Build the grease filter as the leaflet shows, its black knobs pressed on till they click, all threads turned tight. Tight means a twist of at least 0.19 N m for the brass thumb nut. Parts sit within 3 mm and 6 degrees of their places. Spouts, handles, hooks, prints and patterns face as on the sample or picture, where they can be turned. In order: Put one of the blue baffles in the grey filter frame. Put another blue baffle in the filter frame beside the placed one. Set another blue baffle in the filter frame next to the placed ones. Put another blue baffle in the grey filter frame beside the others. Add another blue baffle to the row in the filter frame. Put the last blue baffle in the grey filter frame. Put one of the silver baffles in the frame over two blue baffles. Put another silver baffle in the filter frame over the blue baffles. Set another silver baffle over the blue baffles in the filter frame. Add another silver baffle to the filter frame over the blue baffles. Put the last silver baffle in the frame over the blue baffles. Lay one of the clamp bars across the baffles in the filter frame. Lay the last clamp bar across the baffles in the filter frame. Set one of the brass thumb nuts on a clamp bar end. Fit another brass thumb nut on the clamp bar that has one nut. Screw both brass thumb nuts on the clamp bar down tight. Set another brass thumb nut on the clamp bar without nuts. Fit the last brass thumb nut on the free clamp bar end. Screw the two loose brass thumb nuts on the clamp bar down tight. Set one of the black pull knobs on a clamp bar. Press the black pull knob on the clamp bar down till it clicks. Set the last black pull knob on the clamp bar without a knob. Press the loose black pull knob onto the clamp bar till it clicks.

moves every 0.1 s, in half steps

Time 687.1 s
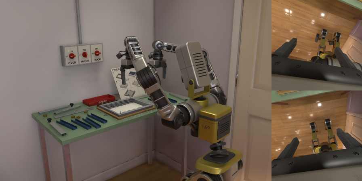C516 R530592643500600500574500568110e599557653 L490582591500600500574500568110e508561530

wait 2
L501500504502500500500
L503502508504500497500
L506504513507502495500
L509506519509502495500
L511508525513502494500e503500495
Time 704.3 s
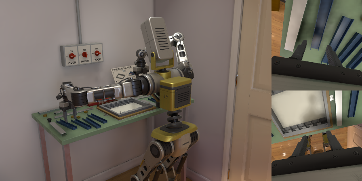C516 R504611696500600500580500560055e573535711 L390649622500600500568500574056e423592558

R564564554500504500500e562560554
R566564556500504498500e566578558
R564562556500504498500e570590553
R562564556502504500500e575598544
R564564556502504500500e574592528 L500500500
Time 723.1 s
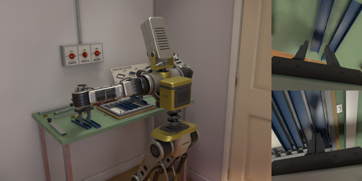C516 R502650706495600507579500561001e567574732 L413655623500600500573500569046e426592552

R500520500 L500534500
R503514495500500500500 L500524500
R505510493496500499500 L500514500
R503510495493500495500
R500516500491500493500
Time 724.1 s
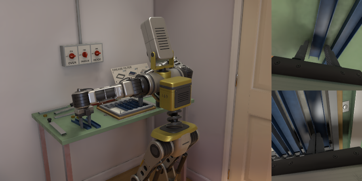C516 R503658705500600500579500561001e565579732 L413661623500600500573500569046e426593553

hold
R500500500500500500510 L500500500500500500460
R500500500500500500507 L500500500500500500460
L500500500500500500463
hold
R500488500 L500484500
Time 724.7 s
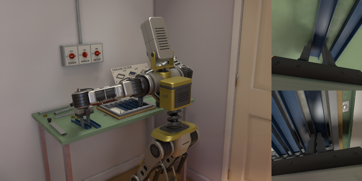C516 R503658705500600500579500561005e565579733 L413661623500600500573500569030e426593553

R500468500 L500456502
R506444501 L507430509
R517426504 L519416520
R543434508500500500538 L540428539500502502500
R575464516500502500500e582480497 L559458561502504502500
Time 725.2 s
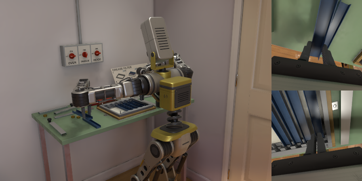C516 R507644706500600500579500561017e572572732 L417644627500600500573500569030e425591555

R595496519 L572484573502504502500e469506571
R600516521500502500500 L577496576502504502500
R589528518 L577498578503504504500
R571534515500502498500 L577500578504504501500
R545530508 L577500576504504501500
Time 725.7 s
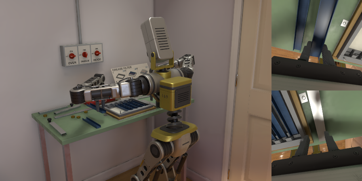C516 R530647711499600500580501560043e598576730 L437642647498600502575500566030e417594577

R521516503 L577500576504504501500
L577500576502504502500e498504607
L575500577502504502500e509498612
L575504577504504501500
L575512575504504501500
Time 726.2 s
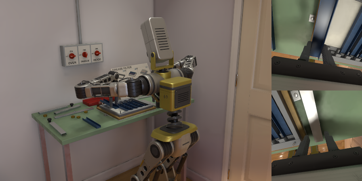C516 R533649711500600500580500560043e601578729 L457642668496600505578500563030e418596606

L568520568504502501500
L556526557502502502500
L537522537502502502500
L516510516
hold
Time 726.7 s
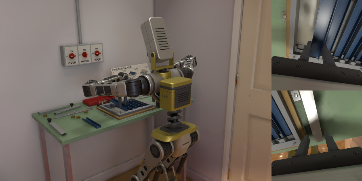C516 R533650711500600500580500560043e600578729 L469647680494600506579501562030e424599623

hold
hold
L502510500
L502520500500502500500
L502524500
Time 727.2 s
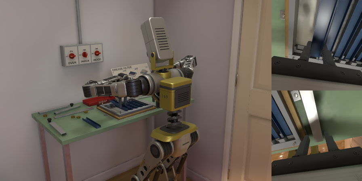C516 R533649711500600500580500560043e601578729 L470649680495600506579500562030e424600623

L500522498
L501518496
L503512494500500498500
L503510495495500497500
L502512498493500495500
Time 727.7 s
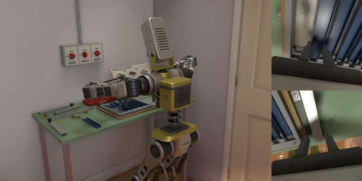C516 R533649711500600500580500560043e601578729 L470654679496600505579500561030e425603622

L502520500491500493500
L500524500491500493500
L500516500
hold
L500500500
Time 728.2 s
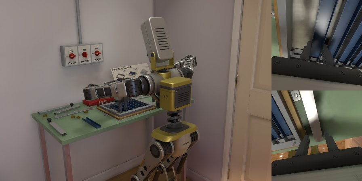C516 R533649711500600500580500560043e601578729 L470658679500600500579500561030e425605622

hold
L500500500500500500510
L500500500500500500505
hold
hold
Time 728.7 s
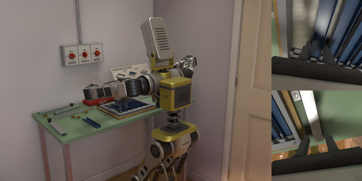C516 R533649711500600500580500560043e601578729 L470658679500600500579500561035e425605622

L500496500
L500478500
L498456498
L490436489
L480430474500500500490e483456478
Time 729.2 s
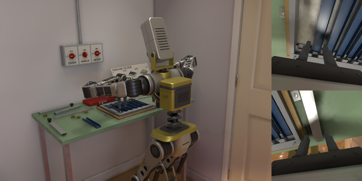C516 R533650711500600500580500560043e601578729 L469648678500600500579500561035e424601622

L461448451e473464447
L446472431
L437490420
L437498420
L437500420
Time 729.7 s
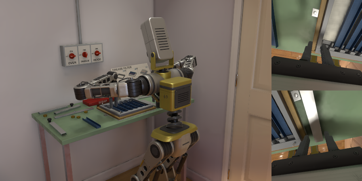C516 R533649711500600500580500560043e601578729 L456642661500600500579500561025e417596600

L436500418
L436502418
L437504420
L437512422
L441522425
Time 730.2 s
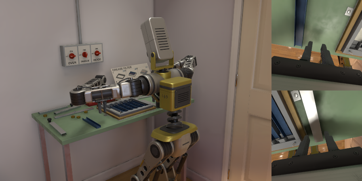C516 R533649711500600500580500560043e601578729 L437644637500600500579500561025e419594570

L451530438
L463530452
L478520475
hold
hold
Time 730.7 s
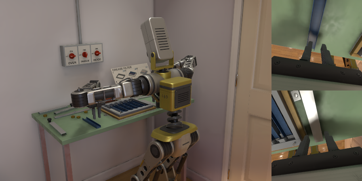C516 R533649711500600500580500560043e601578729 L431649629500600500579500561025e424593557

hold
L500522498
L500542498500498500500
L500548498
L500538500
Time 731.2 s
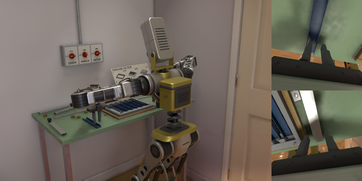C516 R533649711500600500580500560043e601578729 L431657629500600500579500562025e424594557

L500528500
L500520500
L500510500
hold
hold
L500500500500500500475
